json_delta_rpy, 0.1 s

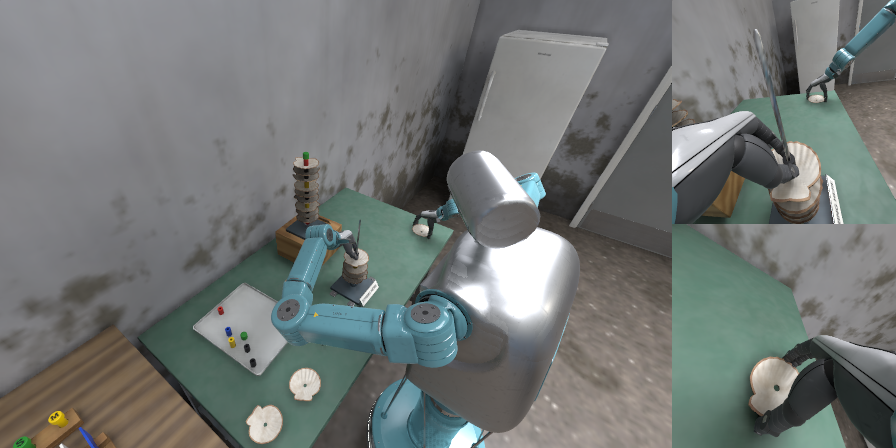R 439 -531 15, 7 11 -99, 93 -37 2, 84, tips 15 -2 125, 24 99 125, 7 97 125. L 466 -31 177, -40 -29 -87, -56 83 -2, 3, tips 15 -35 124, 15 -61 125, 7 -45 63. Base. Camera 5 625 930, 51 -60 -61, -74 -67 4

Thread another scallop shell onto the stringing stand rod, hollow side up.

{"right": {"grip": 0.73}, "left": {"position": {"x": 0.1, "y": 0.0, "z": -1.7}, "grip": 0.04, "thumb": {"thumb_x": 0.0, "thumb_y": 2.0, "thumb_z": 0.5}, "index": {"index_x": -0.1, "index_y": -2.3, "index_z": 0.5}}}
